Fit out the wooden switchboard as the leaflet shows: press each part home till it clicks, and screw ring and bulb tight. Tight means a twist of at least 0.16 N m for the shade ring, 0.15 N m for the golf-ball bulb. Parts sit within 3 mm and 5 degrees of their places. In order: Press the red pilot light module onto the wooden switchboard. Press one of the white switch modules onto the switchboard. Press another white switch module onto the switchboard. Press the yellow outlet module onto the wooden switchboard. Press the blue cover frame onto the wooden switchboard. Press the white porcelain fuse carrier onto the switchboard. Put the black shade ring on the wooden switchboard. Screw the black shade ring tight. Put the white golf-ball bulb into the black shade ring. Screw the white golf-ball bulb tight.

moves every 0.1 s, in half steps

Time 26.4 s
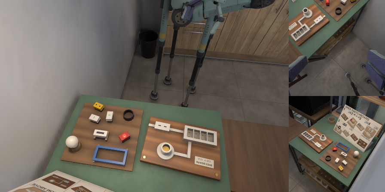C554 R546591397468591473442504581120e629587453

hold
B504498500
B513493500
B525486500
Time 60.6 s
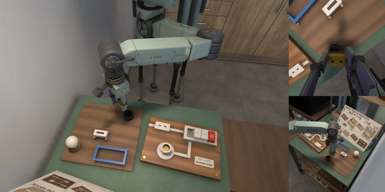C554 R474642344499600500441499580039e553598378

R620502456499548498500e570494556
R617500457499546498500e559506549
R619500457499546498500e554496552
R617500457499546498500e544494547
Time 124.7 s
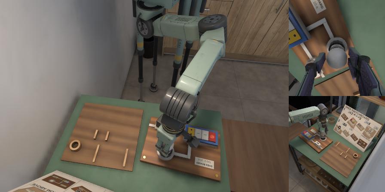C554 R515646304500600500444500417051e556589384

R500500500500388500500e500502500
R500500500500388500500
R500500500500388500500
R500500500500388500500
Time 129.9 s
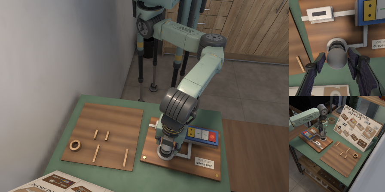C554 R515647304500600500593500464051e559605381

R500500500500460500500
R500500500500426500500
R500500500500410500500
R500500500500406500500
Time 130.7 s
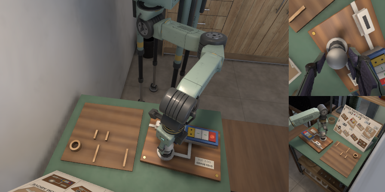C554 R515647304500600500565500576051e559603381

R500498500500406500500
R500500500501404502500
R500500500501404502500
R500500500500412500500
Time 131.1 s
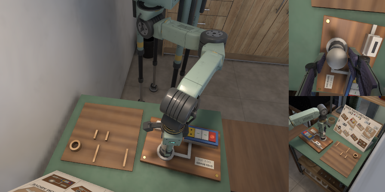C554 R515647304499600500500500600051e559601382

R500500500500444500500
hold
R500500500500498500500
R500500500500500500484
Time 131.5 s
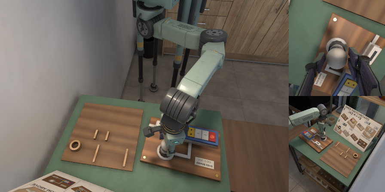C554 R515647304500600500484500599051e559600382

hold
hold
hold
hold
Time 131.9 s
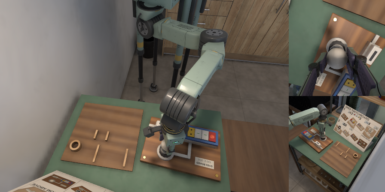C554 R515647304500600500484500599043e559600382

hold
R500500500500506500500
R500500500500536500500
R500500500500568500500
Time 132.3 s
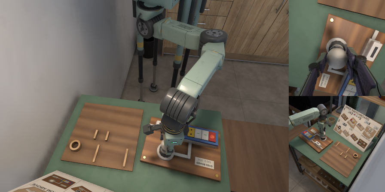C554 R515647304499600500502500600042e559601382

R500500500500582500500
R500500500500584500504
R500500500500584500500
R500500500500584500500
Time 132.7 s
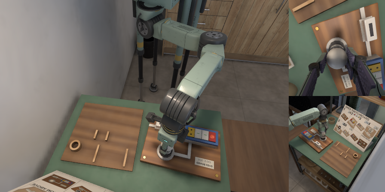C554 R515647304500600500560500580042e559602381

R500500500500576500500
R500500500500566500500
R500500500498564501500
R500500500498566501500
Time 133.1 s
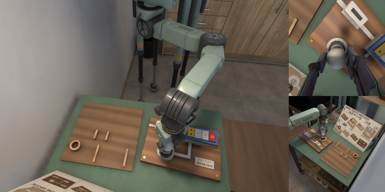C554 R515647304499600500590501543043e559604381

R500500500500566500500
R500500500500564500500
R500500500500542500500
hold
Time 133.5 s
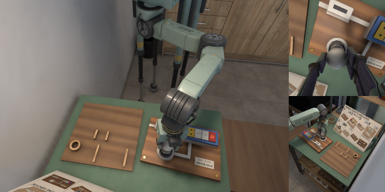C554 R515647304499600500600501510043e559604381

hold
hold
R500500500499504498517
hold
R500500500500502500500
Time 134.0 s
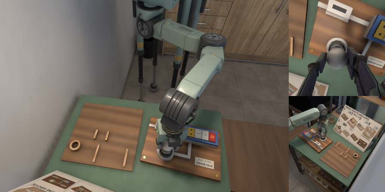C554 R515647304500600500600500509048e559604381

hold
hold
hold
R500484500
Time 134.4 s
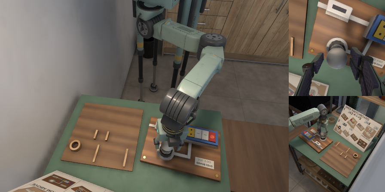C554 R515647304500600500600500508060e559604381

R500458500e492464502
R499428504496498499521e495442512
R501408510487492500500e502436520
R500410519477484501500e525450540
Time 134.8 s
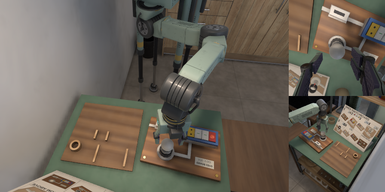C554 R515634305500600496599500511067e558594383

R498430528463476501500
R498450534455470504500
R499458536454468506500
R497464532458472507500
